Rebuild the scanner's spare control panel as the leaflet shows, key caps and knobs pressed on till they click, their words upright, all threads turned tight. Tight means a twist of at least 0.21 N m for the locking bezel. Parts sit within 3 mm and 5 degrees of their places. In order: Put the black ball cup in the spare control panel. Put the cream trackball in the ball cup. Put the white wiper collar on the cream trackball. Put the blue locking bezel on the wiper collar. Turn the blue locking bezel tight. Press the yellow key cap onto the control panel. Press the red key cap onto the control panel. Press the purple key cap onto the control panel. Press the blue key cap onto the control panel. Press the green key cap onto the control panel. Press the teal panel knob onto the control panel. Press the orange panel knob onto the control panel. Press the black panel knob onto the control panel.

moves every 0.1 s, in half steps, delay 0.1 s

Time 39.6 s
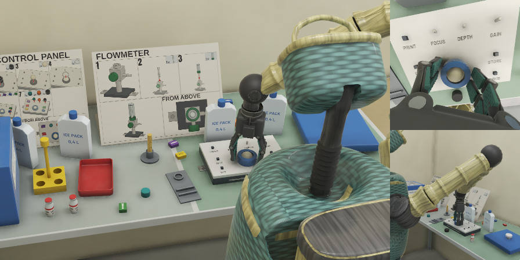C535 R555764601501600499600499500067e653638587

R498500500498394500500
R500500498498396500500
R500500500500396502500
R500500500500394502500
R500500500500394500500
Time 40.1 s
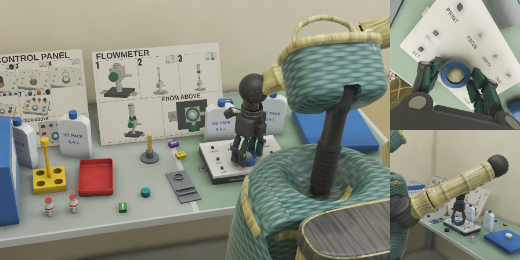C535 R555764601500600499554500584067e660649592

R500500500500396500500
R498500498500394500500
R500500500500394500500
R500502500500396500500
R498500500498396500500
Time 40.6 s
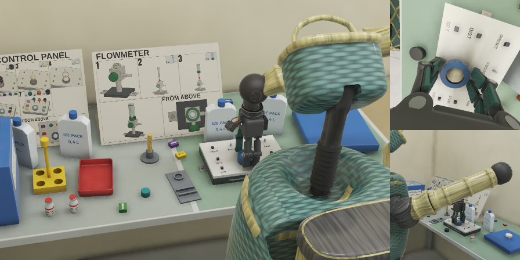C535 R555765601501600500460501592067e664657594

R500500500498394500500
R500500500500394500500
R500500500500406500500
R498500498500422500500
R498500500500452500500
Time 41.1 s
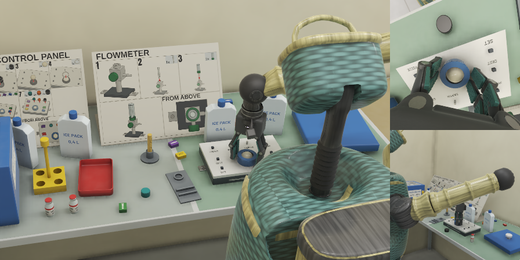C535 R555765601501600499403501524067e666662596

R500500500500480500500
hold
R500500498500500500481
hold
hold
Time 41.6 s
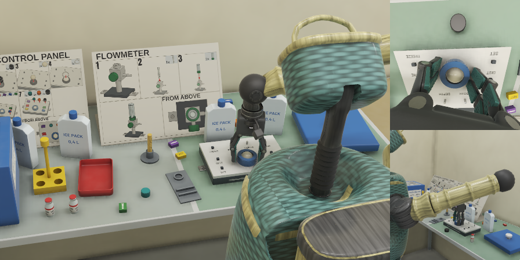C535 R555765601501600499400501508067e667663596

hold
hold
hold
hold
hold
hold
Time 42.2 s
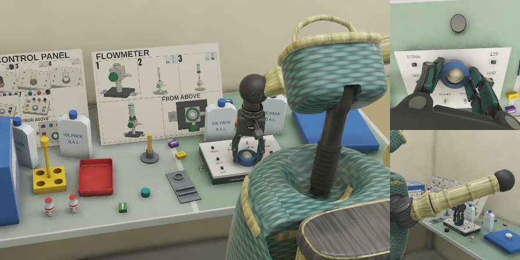C535 R555765601501600499400501509057e666663596

hold
R498500500500526500500
R498500500500554500500
R498500500500576500500
R498500500500592500500
R498500500500600500500e493480494
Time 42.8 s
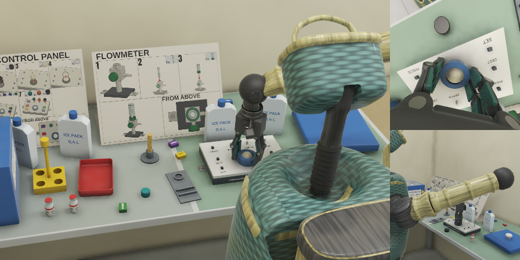C535 R555765601501600499419501558057e665659595

R498500500502600500500
R500500500502602500500
R500500500500602500500
R500500500500602498500
R498500500502602498500
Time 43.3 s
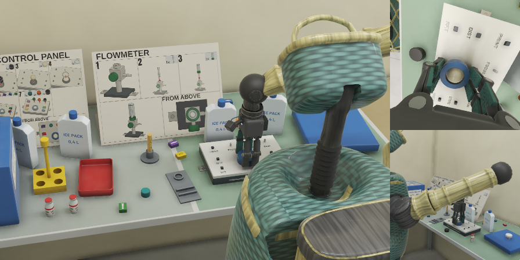C535 R555765602500600499499501600057e662652593

R498500498502602498500e484472490
R498500498500602498500
R498500498500602498500
R498500498500602498500
R498500498500600498500
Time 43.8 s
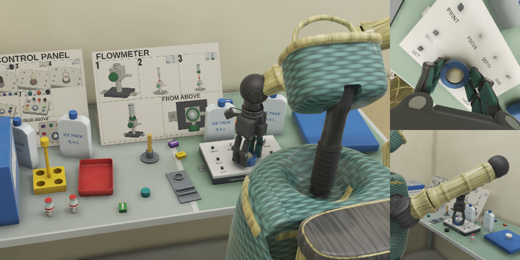C535 R555765602500600499581501559057e657644590

R498500498500602498500
R498500498500602498500
R498500498500600498500
R496500497498588498500
R496500497498576498500
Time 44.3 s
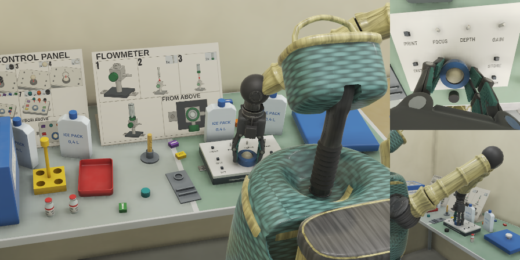C535 R555765602500600500596500473057e650634585

R496500497498560498500
R496500497498544498500
R496500497498526498500
hold
hold
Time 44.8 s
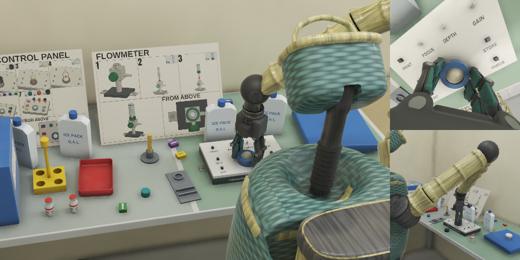C535 R556765602500600500582500442057e646629582

R498500500500500500500
hold
hold
hold
R500500500
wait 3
R498500500500500500511
hold
hold
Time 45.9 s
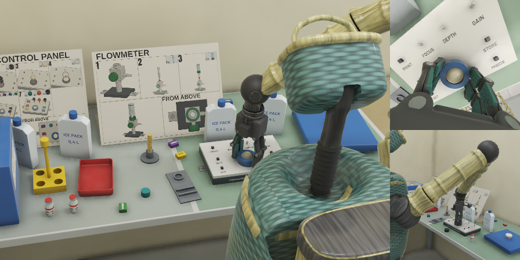C535 R555765602499600500582500442062e646629582

hold
hold
R498484498498500498500
R496462497
R476452505500484498500
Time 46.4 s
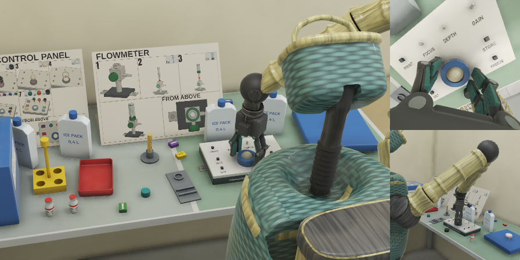C535 R555761602500600499582499442069e647628581

R448456514500462500488
R415474525500444500500
R391494532500434500483
R378508536500430500500
R376520537500432500500
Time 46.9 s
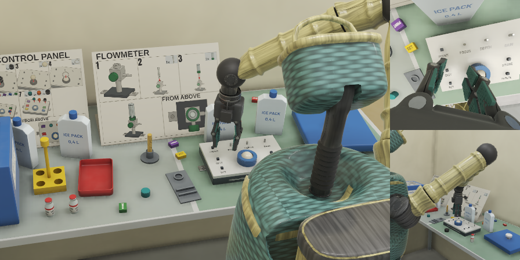C535 R532756608501600500599499489047e633636590

R380530536500432502500
R389538534502430502500
R408540528502440502500
R439538518502458502500
R467526510502476502500
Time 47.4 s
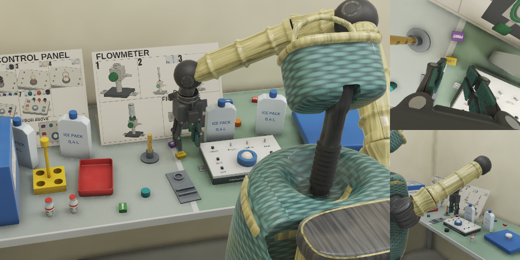C535 R506765616501600499590499543047e612653600

R487512503502490502500
hold
hold
hold
hold
R500512500
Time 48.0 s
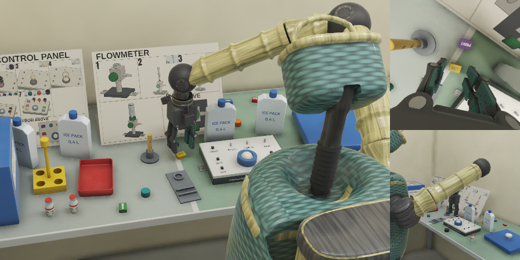C535 R505767617500600500588500547047e611654600

R500524500
R500534500500498500500
R500532500
R500526500
R500518500
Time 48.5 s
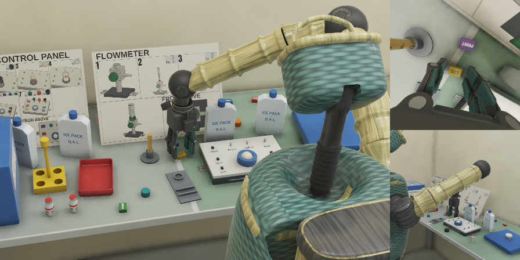C535 R505773617500600500588500548047e609658602

hold
R500502498
R500500498500500500473
hold
hold
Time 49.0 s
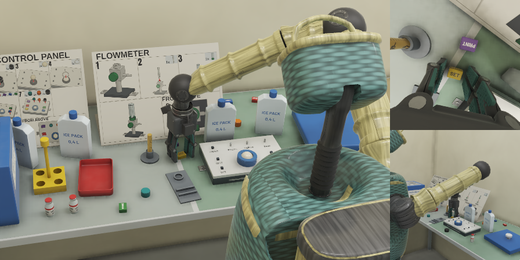C535 R505775617500600500588500548047e609658602

hold
hold
hold
hold
hold
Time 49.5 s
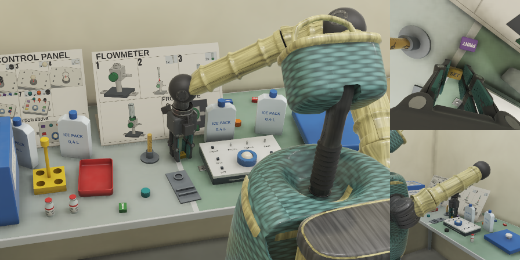C535 R505775617500600500588500548029e609658602

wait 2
R502476498
R510452492500502500500
R532434472500510500500
R557434453500516500500
R577442436500518500500
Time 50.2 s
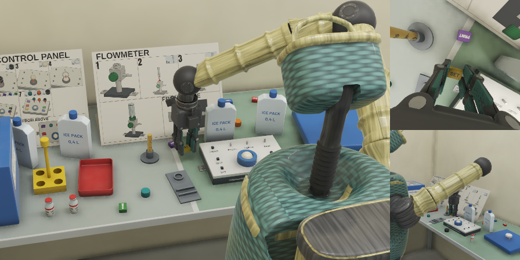C535 R511763611500600501591500542029e617649598

R589458427498518500500
R591474425498520498500
R586488430498520498500
R564504446498516498500
R542516466498510498500
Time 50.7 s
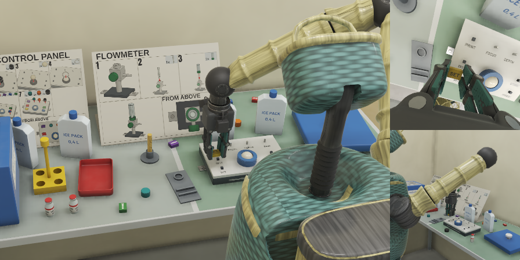C535 R533757594499600501597500526029e636636590

R520514484498506500500
R506506493498502500500
hold
R500500500
hold
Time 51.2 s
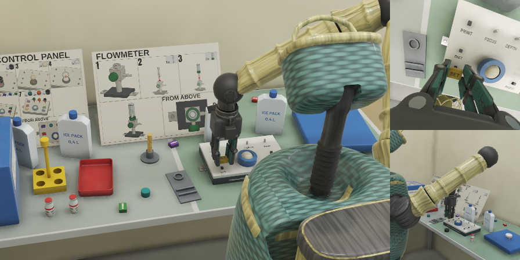C535 R536759591500600500597500524029e637636589

hold
R500510500
R500520502
R500524502
R500520500
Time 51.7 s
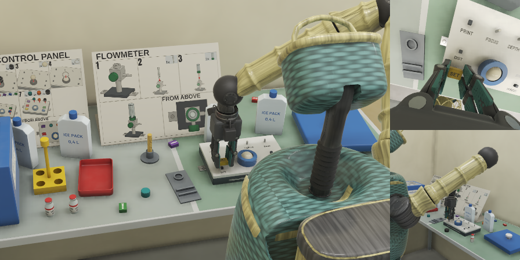C535 R536762592500600500597500524029e636638591

R500516500
R500512500
R500512500
R500512500
R500512500
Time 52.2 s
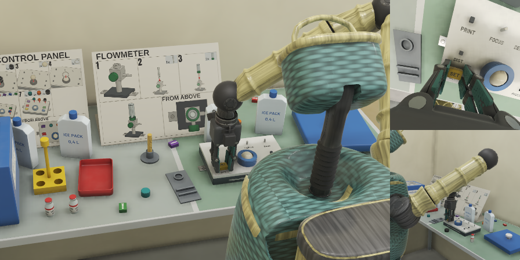C535 R536766592500600500597500524029e635639592

R500512500
R500508500
R500502500
R500498500
R500494500
hold
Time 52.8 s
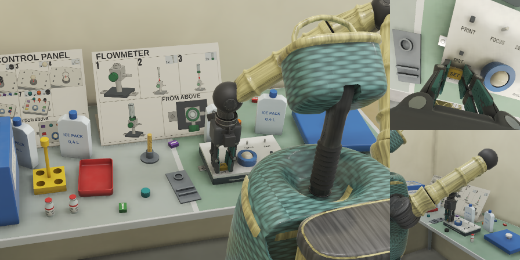C535 R536766592500600500597500524029e635639592

hold
R500500500
hold
hold
hold
R500500500500500500510
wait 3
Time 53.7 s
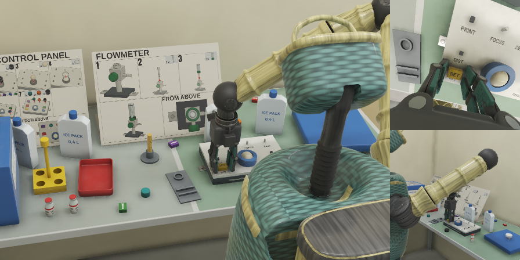C535 R536766592500600500597500524040e635639592

R500488498
R500464500
R500434502
R502408509500496500500
R508392520500492500500
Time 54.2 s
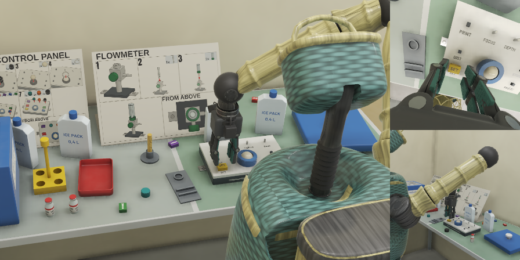C535 R536753593500600500597500525040e640635588

R512388539500486500500
R518394559500478500500
R526410579500470498500
R532432599500466498500
R534454609498464500500
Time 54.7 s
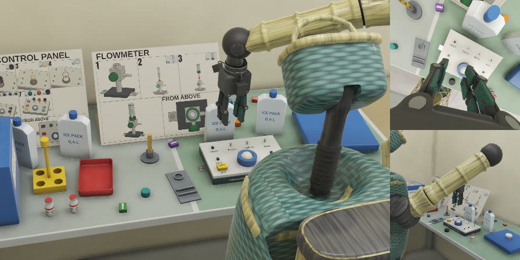C535 R542728610500600500589500545039e654634584

R537474618500464500500
R538492620500466498500
R540504621502468498500
R538516620502468500500
R540526621502470500500
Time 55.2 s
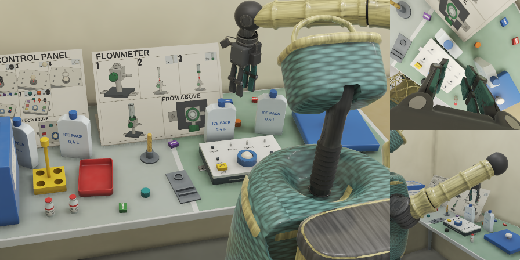C535 R552725642500600499571501571039e659646590

R538534620502470498500
R537540618502470498500
R535548616502470498500
R537554614502470500500
R536560610504468501500
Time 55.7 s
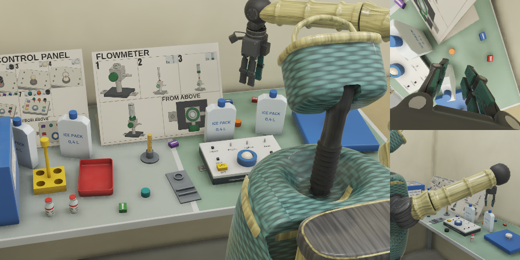C535 R563736673500600499549501587039e655660599

R535566607504468501500
R532572603502466498500
R529578596502466498500
R525582585504470499500
R521580566504476501500
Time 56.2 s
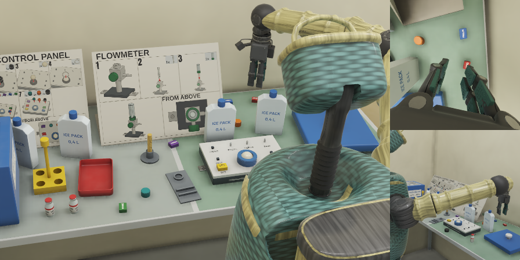C535 R571755699500600499521501598040e646677607

R512568541504486501500
R506550520502494498500
R501526506
hold
R498500500502500500500
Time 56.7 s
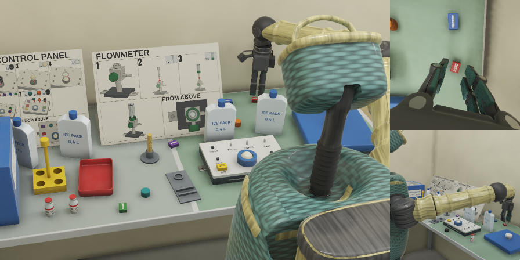C535 R573766705500600499514501599040e643685610

hold
R500504500
R500516500500498500500
R498528500
R498534500
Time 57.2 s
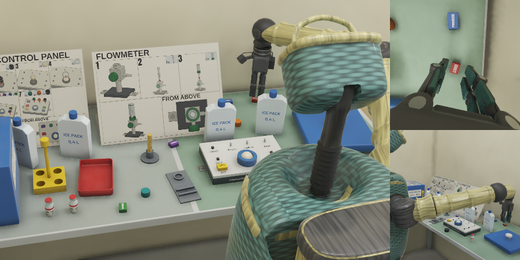C535 R573769705500600500513500599039e643686610

R498532500
R500522500
R500512500
hold
R498502498
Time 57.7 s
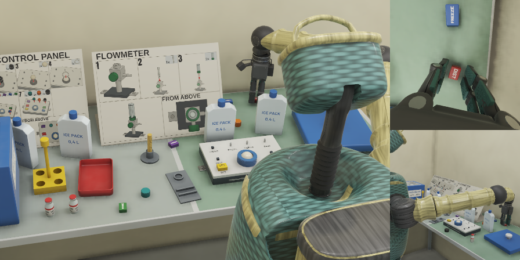C535 R573775705500600500513500599040e642689610

R498500498500500500473
hold
hold
hold
hold
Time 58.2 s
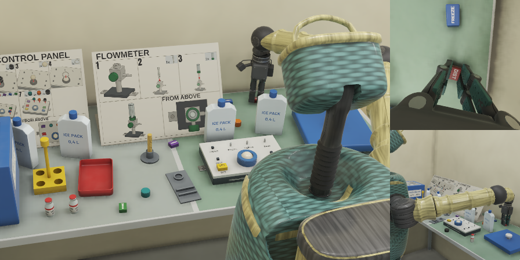C535 R573775705500600500513500599021e642689610

hold
R498474498
R496446489500498500500
R487418467500496500500
R477406442500492500500
R471402422500490498500
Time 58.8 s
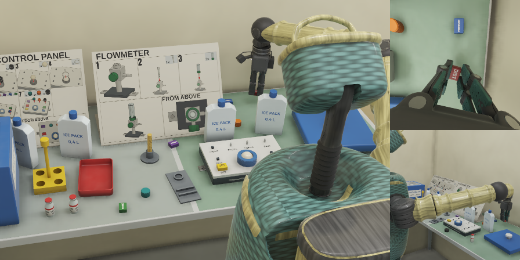C535 R570760698500600500510500600021e647680608

R466408409498490500500
R461414402498490500500
R460422398498490500500
R457428393498488500500
R457434391498490500500
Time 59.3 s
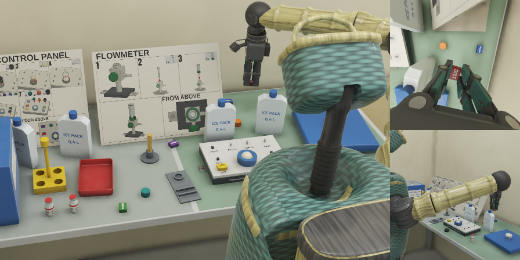C535 R561738673500600501500499600021e656663600

R456440387496490499500
R455448384496490499500
R453458382498490500500
R452466378498490500500
R451478375498488502500
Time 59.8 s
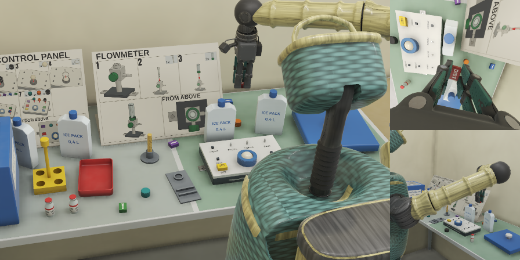C535 R549725642500600501491499600021e658652594

R451492375498488502500
R452516380498488500500
R453540384498488500500
R460572400496488499500
R467596422498490502500
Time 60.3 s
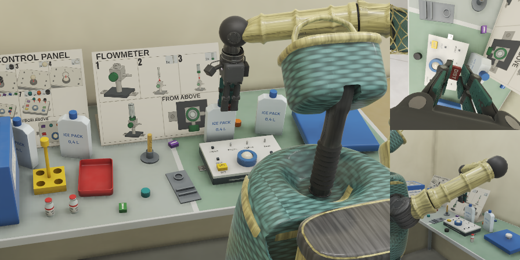C535 R537732611500600501480499598021e653648594

R477612446498494502500
R487612467498496502500
R493592482
R497566493
R498534498
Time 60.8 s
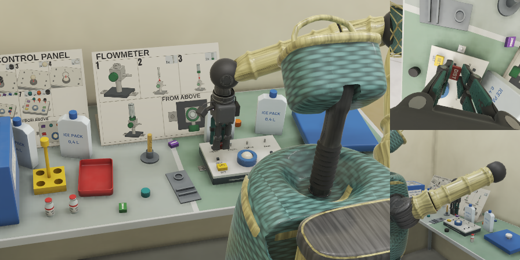C535 R533757603500600499477501597021e646656600

hold
hold
hold
R498510500500498498500
R498520498
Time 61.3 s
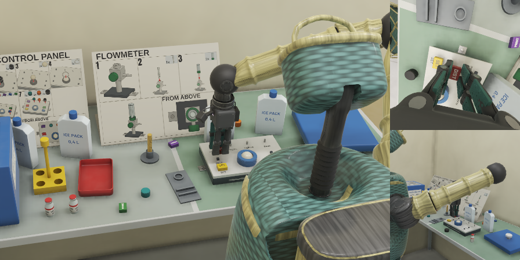C535 R533759603500600499477500597021e645657600

R498524498500498500500
R498522500e498518508
R498518500
R500514500
R500510500
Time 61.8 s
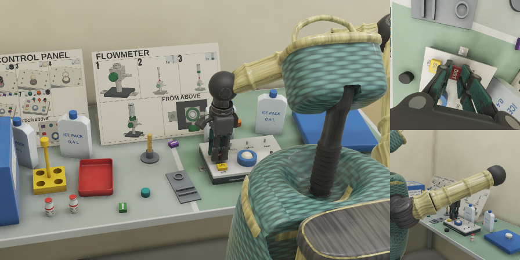C535 R533765603500600499476501597021e644660602

R500510500
R500512500
R500514500
R500510500
R500504500
R500500500
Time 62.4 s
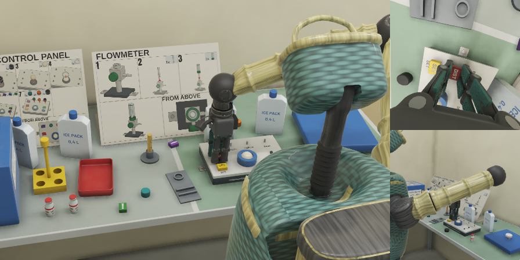C535 R533765603499600499476500597021e644661602

R500498500
R500496500
hold
hold
R500500500500500500500
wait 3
R500500500500500500511
hold
hold
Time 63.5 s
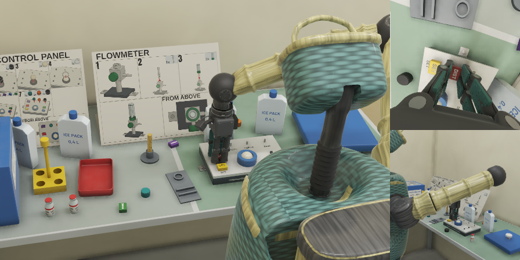C535 R533765603499600499475501597030e644661602

hold
R498490500
R498468500
R488454510
R465454529
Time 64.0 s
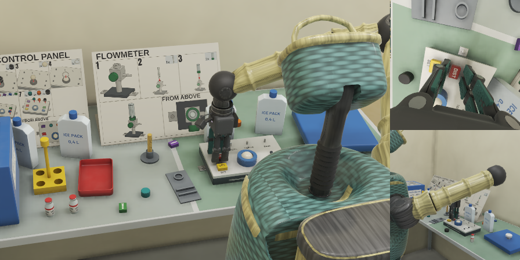C535 R533761603499600499475501597032e645658601

R441468547500496498507
R429488557500486498500
R429502557502468500510
R443508549504442503500
R455510540505422503503
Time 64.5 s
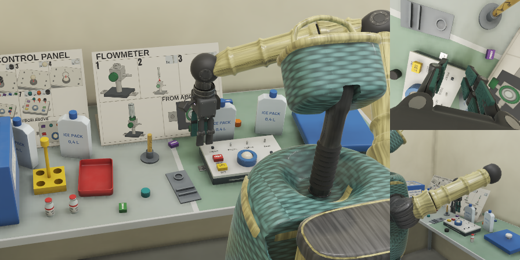C535 R517756616500600499459501591042e630662604

R458512534506412501500
R459514532506410501500
R460518533506408499500
R465516531506408499500
R468516528506408499500
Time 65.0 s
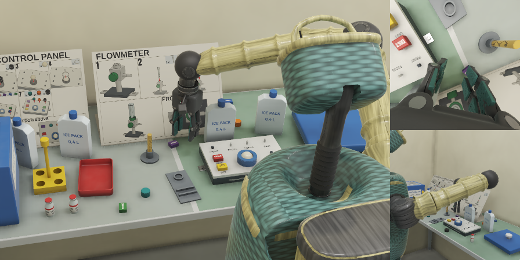C535 R506760625499600503405498532046e621673608

R471518522506410499500
R477518520506416499500
R482516517506424499500
R486516509506442499500
R491514504504464499500
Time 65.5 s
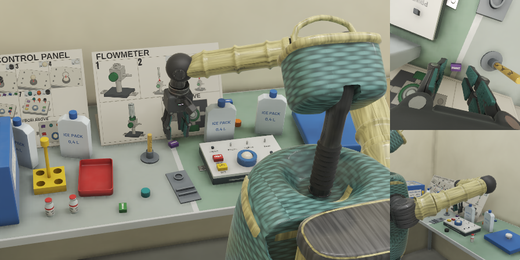C535 R500765631497600505410499457045e617680610

R495508503502484498500
R500502502500496500500
hold
hold
hold
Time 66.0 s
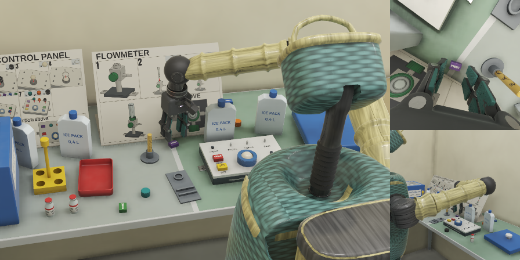C535 R499766631496600506415500447046e617681610

R498506498
R501514496
R500520498
R500522500
R498522500
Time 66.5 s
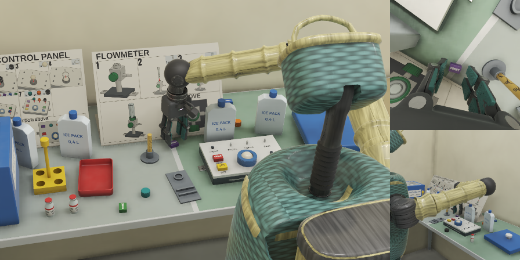C535 R499770631496600506415500447046e616683611

R500520500
R500518500
R500514500
R500512500
R500508500
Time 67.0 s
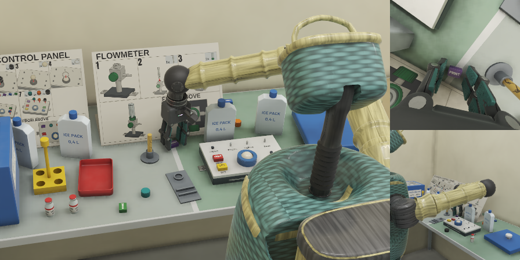C535 R499775631496600506415500447046e616685611

hold
hold
R500500500500500500475
hold
hold
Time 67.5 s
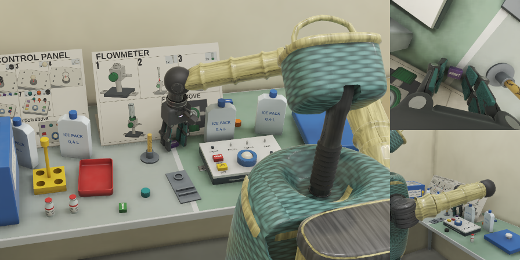C535 R499775631496600506415500447029e616685611

hold
hold
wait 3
R503476495
R510454490500502500500
R525444477500508500500
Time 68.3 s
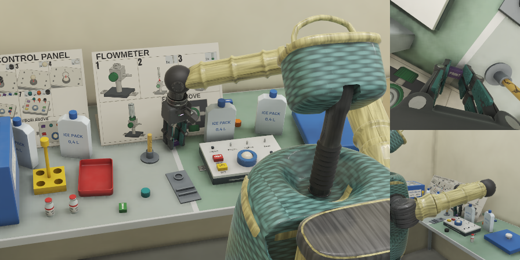C535 R500771630496600506415500448029e617682611

R536452467498516500500
R535464469496540501500
R528476475493564503500
R525486481493582503500
R522488484494590501500
